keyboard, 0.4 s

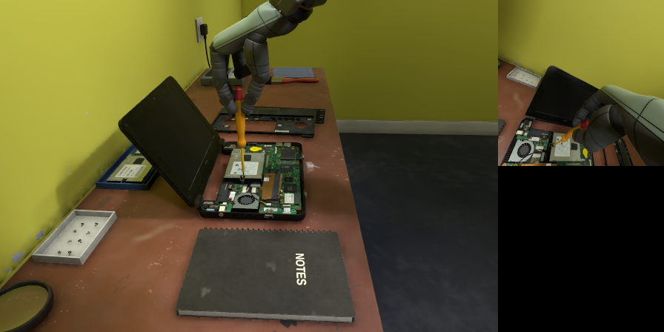R -21 196 568, -5 100 5, -87 -7 49, 3, tips 20 45 148, 31 66 150, 7 69 149, -14 52 67. Camera 359, -2 49 87, 100 4 0

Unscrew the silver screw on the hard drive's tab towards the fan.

> w1 q22 x3
